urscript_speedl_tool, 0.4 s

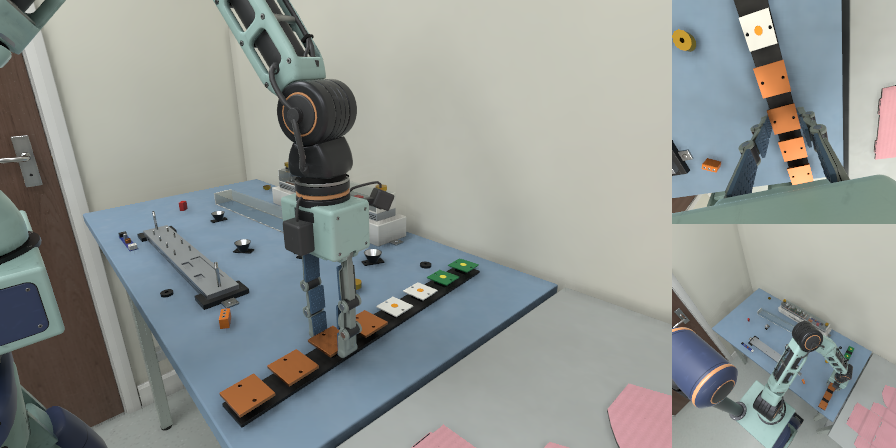R -20 316 458, 1 100 0, 68 0 -74, 45. Base. Camera 355, -2 34 94, 100 4 0

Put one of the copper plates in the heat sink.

speedl(in_tool([0.000, -0.028, -0.124, 0.00, -0.01, -0.07]), a=5)
rq_move(192)
set_base([0.000, 0.000, 0.000])
